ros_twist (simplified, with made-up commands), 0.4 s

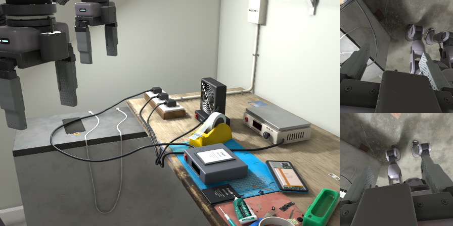R 398 67 326, 0 0 -100, 0 -100 0, 94. L 269 380 342, 0 0 -100, 0 -100 0, 94. Camera 769 -274 497, -40 84 -36, 90 43 0

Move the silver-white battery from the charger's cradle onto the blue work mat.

right_twist: {linear: {x: 0.000, y: 0.000, z: 0.000}, angular: {x: 0.00, y: 0.00, z: 0.00}}
right_gripper: {position: 0.094}
left_twist: {linear: {x: 0.013, y: 0.019, z: -0.009}, angular: {x: -0.02, y: -0.04, z: 0.09}}
left_gripper: {position: 0.094}
